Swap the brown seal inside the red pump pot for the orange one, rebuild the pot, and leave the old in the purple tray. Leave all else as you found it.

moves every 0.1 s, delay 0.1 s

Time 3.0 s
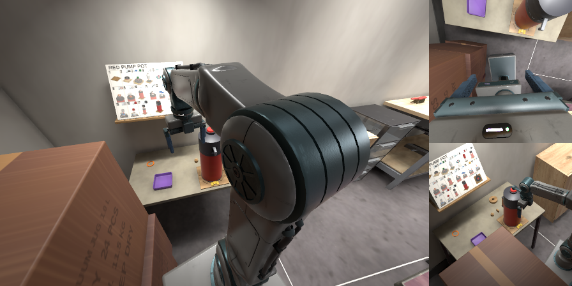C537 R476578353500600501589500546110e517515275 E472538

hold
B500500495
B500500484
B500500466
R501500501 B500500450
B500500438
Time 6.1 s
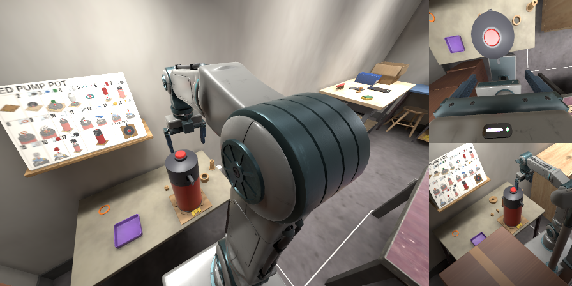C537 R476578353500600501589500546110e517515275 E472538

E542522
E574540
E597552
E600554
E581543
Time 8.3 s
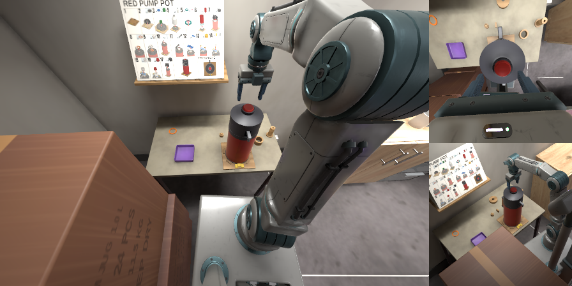C553 R537588375500600500600500506075e541513289 E502554

R500500500
hold
R500501500
R502508499
R503515498500501500500
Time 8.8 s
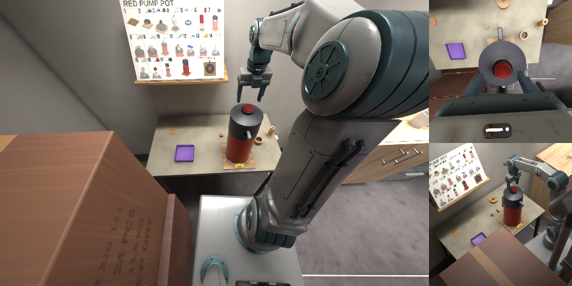C553 R537589375500600500600500506075e541513289 E502554

R504521498
R503523499500501500500
R501520499
R500515499
R500508499
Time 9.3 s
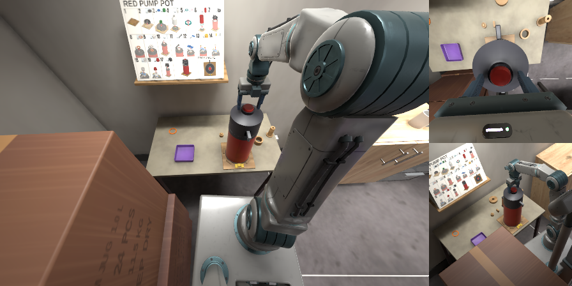C553 R538599374500600500600500505075e542513291 E502554

hold
hold
R500500500500500500470
hold
hold
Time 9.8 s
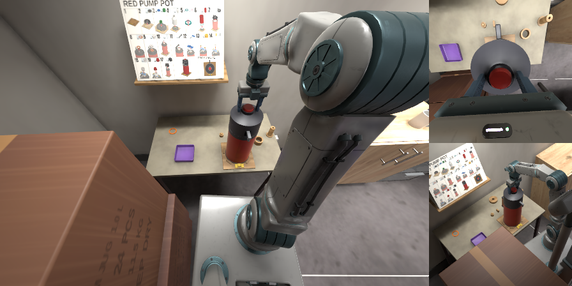C553 R538600374500600500600500505058e542513291 E502554

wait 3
R500497500
R500494500
R500493500
hold
hold
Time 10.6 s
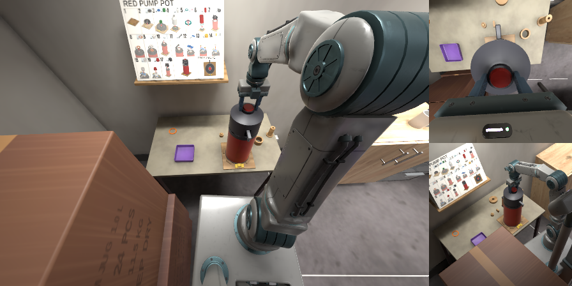C553 R538599374500600500600500505058e542513291 E502554

hold
R500488500
R500474500
R500459500
R501451500
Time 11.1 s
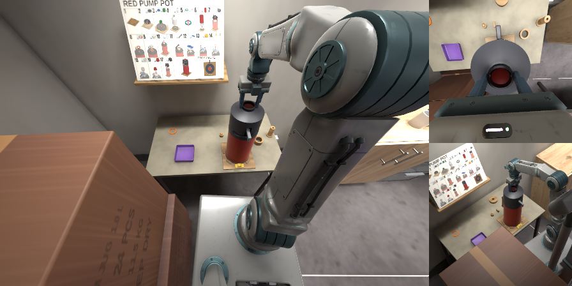C553 R538592374500600500600500505058e541512288 E502554

R501448501
R500451501
R501460501
R503471503
R511480512
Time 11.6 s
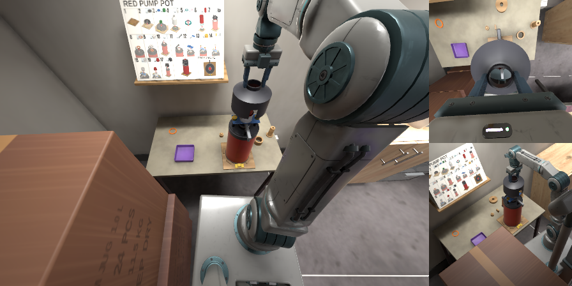C553 R538568375500600500600500505058e541512287 E502554

R520486522
R529493532
R534500538
R533511541
R529522540
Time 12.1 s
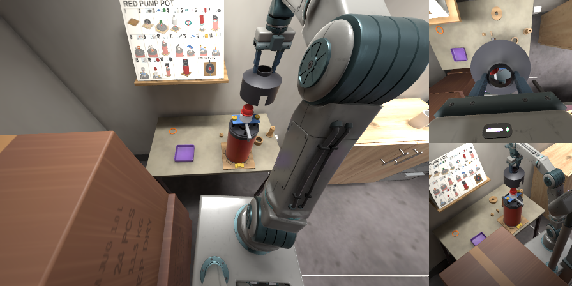C553 R551563389500600500600500505058e546518305 E502554

R522534535
R517542530
R512546525
R509549523
R507550521
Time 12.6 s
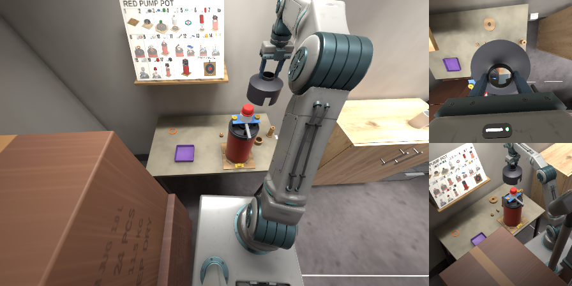C553 R561583406500600500600500505058e551527320 E502554

R507551519
R508550519
R509550519
R511550520
R512549520
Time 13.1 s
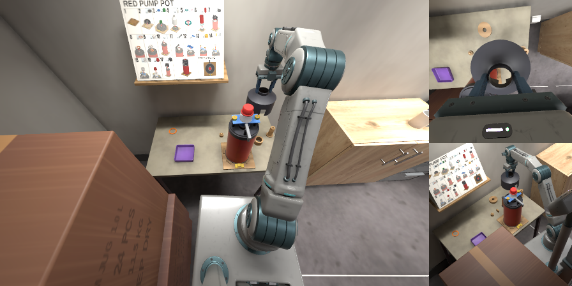C553 R566610416500600500600500505058e554538332 E502554

R514548520
R514549520
R514549519
R514550517
R513551515
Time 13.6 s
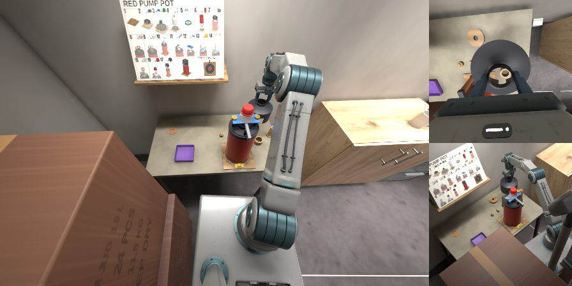C553 R573636427500600500600500505058e559556345 E502554

R510552512
R506551507
R503548503
R502538501
R501527500
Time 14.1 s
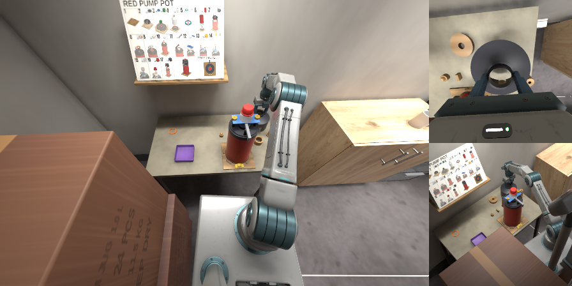C553 R577663431500600500600500505058e562571352 E502554

R500513499
hold
hold
hold
hold
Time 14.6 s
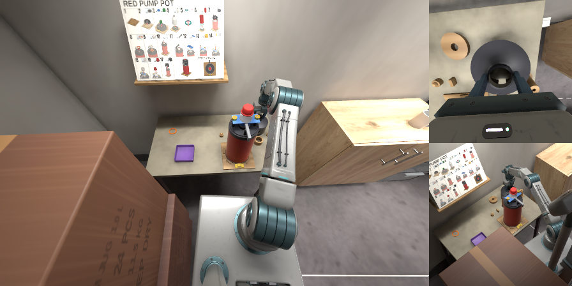C553 R577668431500600500600500505058e562573353 E502554

R500501500
R500503500
R500505500
R500505500
R500505500
R500499500
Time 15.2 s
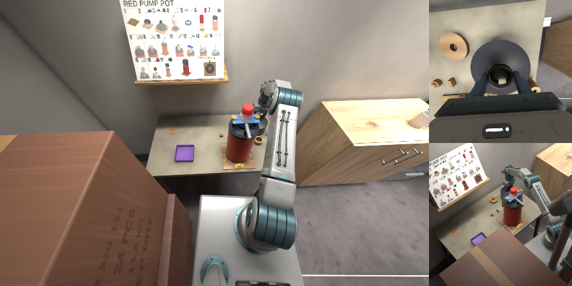C553 R577669432500600500600500505058e562574353 E502554

hold
hold
hold
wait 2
R500500500500501500518
hold
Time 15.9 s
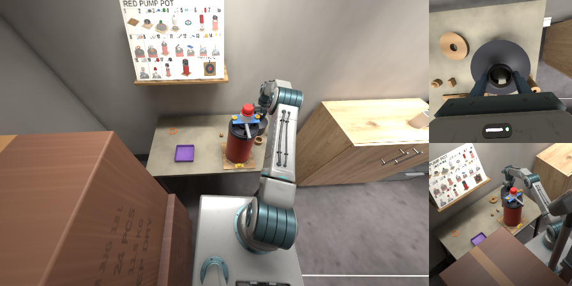C553 R577669432500600500600500504069e562574353 E502554

hold
hold
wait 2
R500488499
R499475499
R496461496
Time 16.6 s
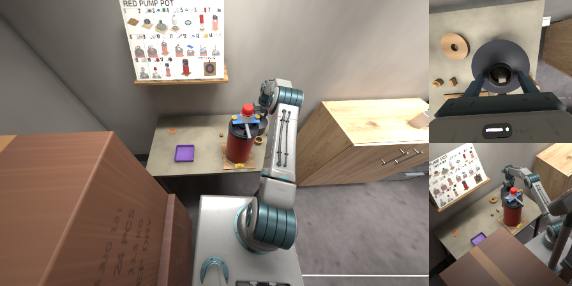C553 R577664431500600500600500504076e562571352 E502554

R492455491
R487452485
R483454480
R480456477
R479457477
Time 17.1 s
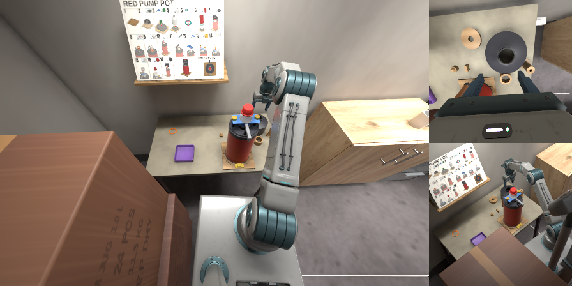C553 R570641423500600500600500504076e557550342 E502554

R478456479
R479454482
R482452483
R485452483
R485455478
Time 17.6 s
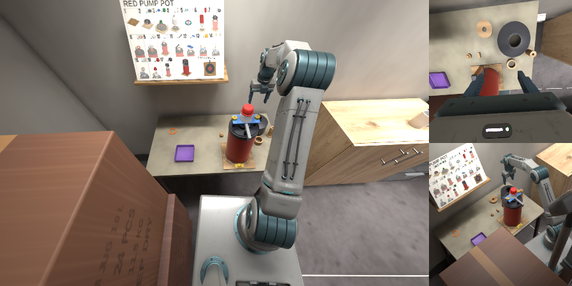C553 R560617413500600501600500504076e551534329 E502554

R483459471499499500497
R482463466
R481466464
R480469462
R479470461
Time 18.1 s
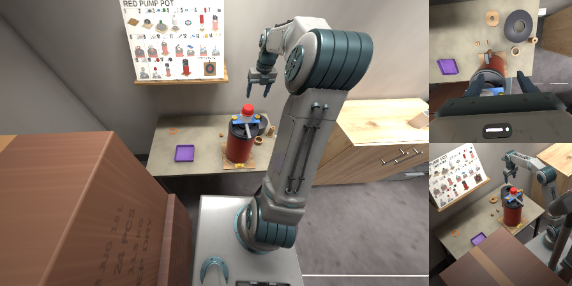C553 R550598395500600500600500505073e546521310 E502554

R479471460
R479474460
R481480464
R484488471
R490500483
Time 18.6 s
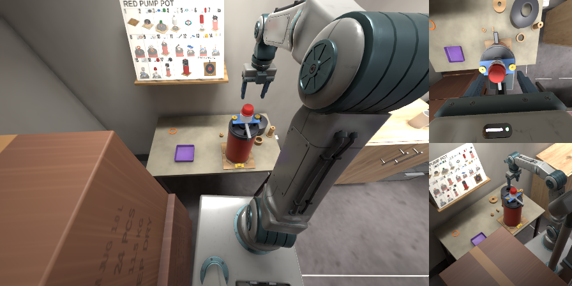C553 R540586376500600500600500505073e541513290 E502554

R495511492
R499518498
R500520500
R500514500
hold
